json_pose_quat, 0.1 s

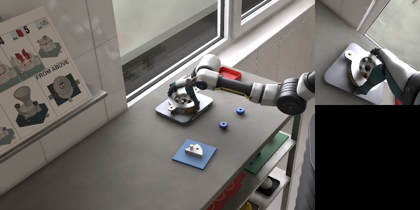R 591 -403 40, 4 -1 -100, 90 -43 4, 96, tips 17 -20 119, 21 119 116, 4 118 118, -13 115 117, -28 110 98. Base. Camera 272 897 972, 26 -78 -57, -96 -26 -8
{"arm": {"position": [0.591, -0.403, 0.040], "rotation": [0.017, 0.846, 0.533, 0.013], "gripper": 0.096, "thumb": [0.017, -0.020, 0.119], "index": [0.021, 0.119, 0.116], "middle": [0.004, 0.118, 0.118], "ring": [-0.013, 0.115, 0.117], "little": [-0.028, 0.110, 0.098]}, "base": [0.000, 0.000, 0.000]}

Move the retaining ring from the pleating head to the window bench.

{"arm": {"position": [0.591, -0.404, 0.045], "rotation": [0.017, 0.847, 0.531, 0.013], "thumb": [0.017, 0.008, 0.126], "index": [0.020, 0.098, 0.123], "middle": [0.004, 0.107, 0.121], "ring": [-0.013, 0.111, 0.119]}}
